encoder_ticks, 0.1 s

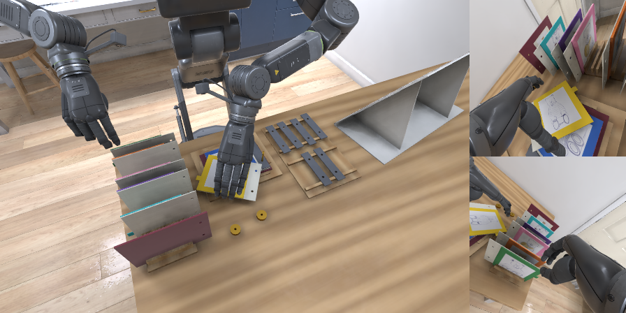R joints 67 82 -79 126 -136 50 -126, 434 -318 150, 14 2 -99, 98 11 14, 10, tips 15 34 125, 24 59 126, 7 59 125, -10 40 66, -21 39 60. L joints 67 12 -85 80 43 -56 48, 520 -78 43, -4 -6 -100, -87 49 0, 96, tips 14 28 114, 21 -122 114, 4 -122 115, -13 -123 111, -29 -119 91. Torso joints 324. Base. Camera 870 -165 556, -59 18 -79, 30 96 0
2815,2976,1153,3487,505,2619,618,10,15,34,125,24,59,126,7,59,125,-10,40,66,-21,39,60,2810,2187,1084,2963,2543,1413,2591,96,14,28,114,21,-122,114,4,-122,115,-13,-123,111,-29,-119,91,324,0,0,2048

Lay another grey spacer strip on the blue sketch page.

2816,2976,1153,3487,505,2619,618,10,15,34,125,24,60,126,7,59,125,-10,40,65,-21,39,60,2804,2182,1083,2952,2537,1421,2590,96,15,29,113,21,-122,114,4,-122,115,-13,-123,111,-28,-118,92,324,0,0,2048
